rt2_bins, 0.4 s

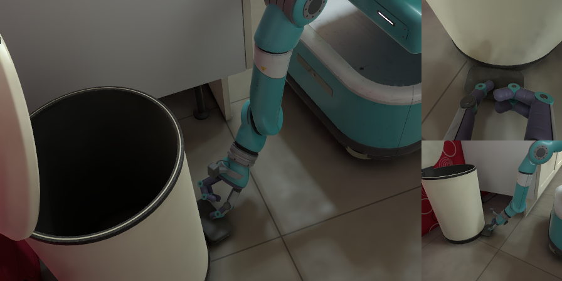R 560 125 38, 68 25 -69, 35 -94 0, 0, tips 0 -4 125, 10 9 91, -10 9 91. Camera 725 659 962, -21 -60 -78, -89 44 -10

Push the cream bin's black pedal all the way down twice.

0 118 125 179 128 128 128 255 128 132 125 128 128 128 128 128 128
